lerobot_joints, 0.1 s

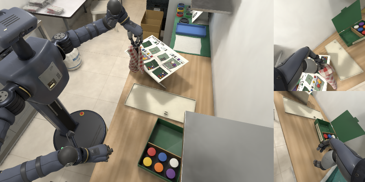R joints 88 72 -94 113 85 -47 2, 506 -266 168, 1 -1 -100, 76 65 0, 36, tips 15 21 125, 24 73 125, 6 72 125, -10 40 66, -22 39 60. L joints 92 56 -48 107 73 -105 41, 516 290 436, 3 0 -100, -100 0 -3, 0, tips 14 -38 126, 27 -48 125, 7 -52 127, -10 -43 56, -22 -42 51. Torso joints 700. Base. Camera 735 -415 1002, -17 57 -81, 96 29 0
{"right_j1.pos": 88.0, "right_j2.pos": 72.2, "right_j3.pos": -94.5, "right_j4.pos": 113.4, "right_j5.pos": 85.3, "right_j6.pos": -47.3, "right_j7.pos": 1.6, "right_grip.pos": 38, "right_thumb_x.pos": 15.4, "right_thumb_y.pos": 21.4, "right_thumb_z.pos": 124.5, "right_index_x.pos": 23.7, "right_index_y.pos": 72.7, "right_index_z.pos": 125.3, "right_middle_x.pos": 6.2, "right_middle_y.pos": 72.4, "right_middle_z.pos": 124.9, "right_ring_x.pos": -10.0, "right_ring_y.pos": 39.9, "right_ring_z.pos": 65.9, "right_little_x.pos": -21.6, "right_little_y.pos": 39.3, "right_little_z.pos": 59.7, "left_j1.pos": 91.7, "left_j2.pos": 55.9, "left_j3.pos": -47.6, "left_j4.pos": 107.3, "left_j5.pos": 73.3, "left_j6.pos": -105.1, "left_j7.pos": 41.4, "left_grip.pos": 0, "left_thumb_x.pos": 14.3, "left_thumb_y.pos": -37.7, "left_thumb_z.pos": 125.6, "left_index_x.pos": 26.5, "left_index_y.pos": -48.0, "left_index_z.pos": 125.0, "left_middle_x.pos": 7.1, "left_middle_y.pos": -52.4, "left_middle_z.pos": 126.6, "left_ring_x.pos": -10.2, "left_ring_y.pos": -43.1, "left_ring_z.pos": 56.2, "left_little_x.pos": -21.8, "left_little_y.pos": -41.5, "left_little_z.pos": 51.2, "t1.pos": 700.0, "forward.pos": 0.0, "left.pos": 0.0, "turn_left.pos": 0.0}

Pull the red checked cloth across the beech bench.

{"right_j1.pos": 86.7, "right_j2.pos": 70.6, "right_j3.pos": -94.0, "right_j4.pos": 110.1, "right_j5.pos": 91.2, "right_j6.pos": -46.8, "right_j7.pos": -8.9, "right_grip.pos": 38, "right_thumb_x.pos": 15.4, "right_thumb_y.pos": 21.1, "right_thumb_z.pos": 124.5, "right_index_x.pos": 24.4, "right_index_y.pos": 72.2, "right_index_z.pos": 125.3, "right_middle_x.pos": 6.2, "right_middle_y.pos": 72.5, "right_middle_z.pos": 124.8, "right_ring_x.pos": -10.0, "right_ring_y.pos": 39.9, "right_ring_z.pos": 66.0, "right_little_x.pos": -21.4, "right_little_y.pos": 39.0, "right_little_z.pos": 59.6, "left_j1.pos": 92.3, "left_j2.pos": 49.0, "left_j3.pos": -47.9, "left_j4.pos": 105.9, "left_j5.pos": 74.5, "left_j6.pos": -103.8, "left_j7.pos": 39.1, "left_grip.pos": 0, "left_thumb_x.pos": 18.2, "left_thumb_y.pos": -71.7, "left_thumb_z.pos": 110.5, "left_index_x.pos": 18.6, "left_index_y.pos": -34.2, "left_index_z.pos": 118.9, "left_middle_x.pos": 4.6, "left_middle_y.pos": -36.0, "left_middle_z.pos": 117.2, "left_ring_x.pos": -10.4, "left_ring_y.pos": -43.4, "left_ring_z.pos": 56.0, "left_little_x.pos": -21.4, "left_little_y.pos": -41.5, "left_little_z.pos": 51.2, "t1.pos": 700.2, "forward.pos": 0.1, "left.pos": 0.0, "turn_left.pos": 0.0}
